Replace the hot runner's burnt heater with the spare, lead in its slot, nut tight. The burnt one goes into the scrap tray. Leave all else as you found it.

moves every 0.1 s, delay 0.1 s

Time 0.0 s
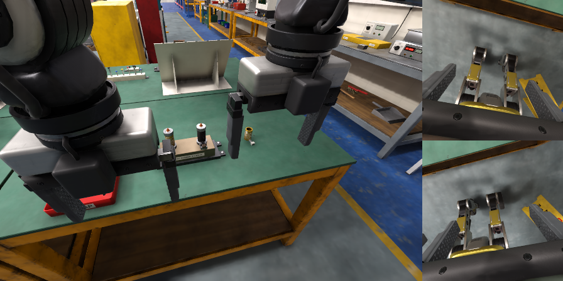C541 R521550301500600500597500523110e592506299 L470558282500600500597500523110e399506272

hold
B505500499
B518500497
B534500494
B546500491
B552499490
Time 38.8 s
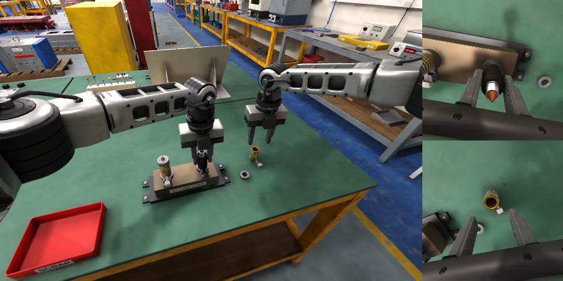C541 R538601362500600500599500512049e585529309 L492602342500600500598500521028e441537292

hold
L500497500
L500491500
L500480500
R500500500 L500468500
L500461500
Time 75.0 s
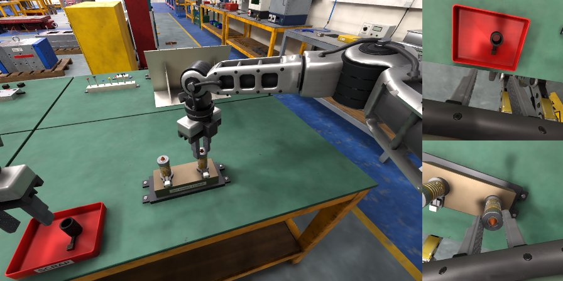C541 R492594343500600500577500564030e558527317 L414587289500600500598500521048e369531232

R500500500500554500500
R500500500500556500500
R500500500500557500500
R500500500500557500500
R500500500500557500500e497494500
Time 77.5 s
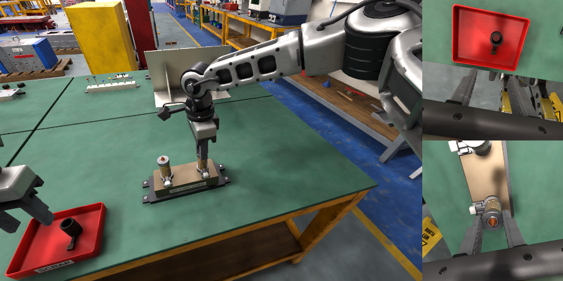C541 R492594343500600500488500599030e553513315 L414587289500600500598500521048e369531232

R500500501500512500500
hold
hold
R500500500500488500510
R500500500500474500509
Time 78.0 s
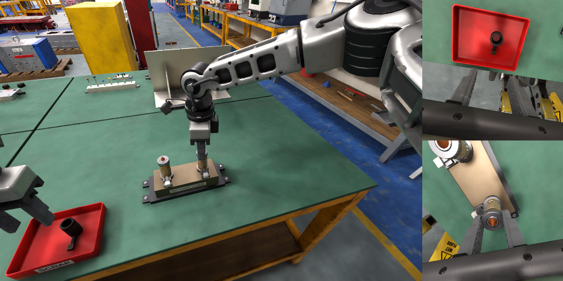C541 R492594343500600500492500600038e553513315 L414587289500600500598500521048e369531232

R500500500500459500500
R500500500500447499500
R500500500500442499500
R501501500500441500500
R501500500500441500500
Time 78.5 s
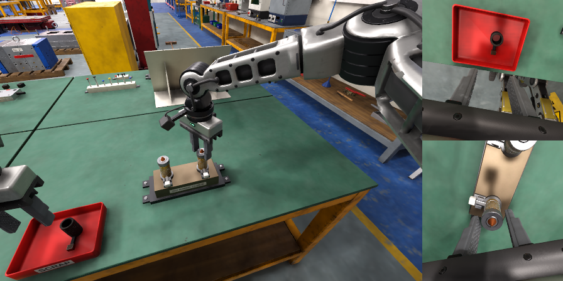C541 R492594343500600500415500552039e555517316 L414587289500600500598500521048e369531232

R500500500500441500500
R499500500499441500500
R500500500500441500500e502502500
R500500500500441500500
R500500500500441500500
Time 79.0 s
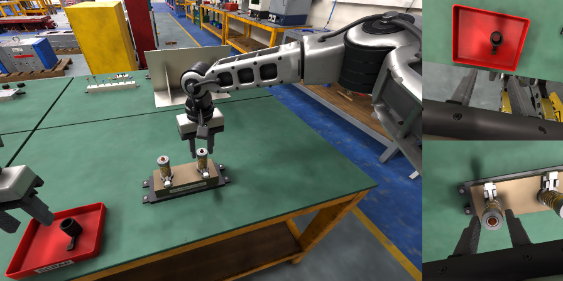C541 R492594343500600500421500438039e556520317 L414587289500600500598500521048e369531232

R500500500500441500500
R500500500500441500500
R500500500500441500500
R500500500500442500500
R500500500499441500500e500501500
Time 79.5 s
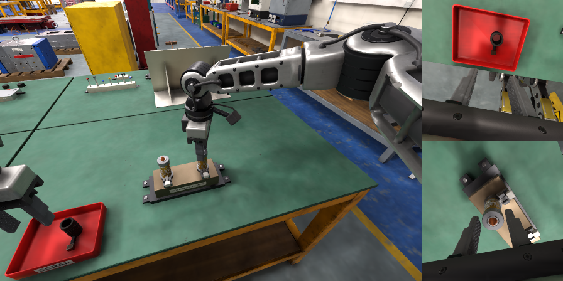C541 R492594343500600500519500402039e557524317 L414587289500600500598500521048e369531232

R500501500500441500500
R500500500500441500500
R500500499500441500500
R500500500500441500500
R500500500500441500500
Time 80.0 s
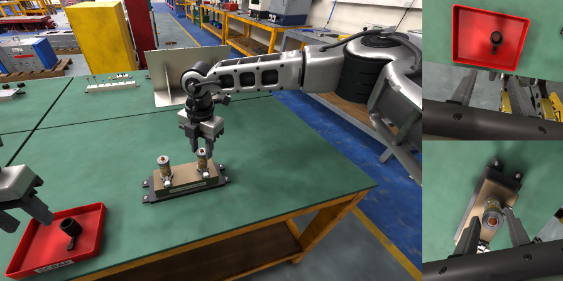C541 R492594342500600500593500463039e558525317 L414587289500600500598500521048e369530232

R500500500500441500500
R500500500500445499500
R500500500500466500500e499498500
R500500500500488500500
hold
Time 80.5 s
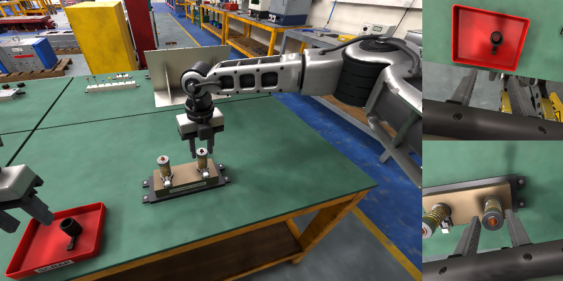C541 R492594343500600500593500536039e558526317 L414587289500600500598500521048e369530232

R500500500
R500500500500500500461
hold
hold
hold
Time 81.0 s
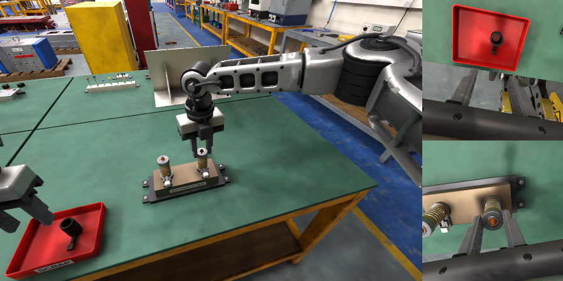C541 R492594343500600500593500536031e558526317 L414587289500600500598500521048e369530232

R500500500500504500500
R500500500500523500500
R500500500500543500500
R500500500500553500500
R500500500500555500500
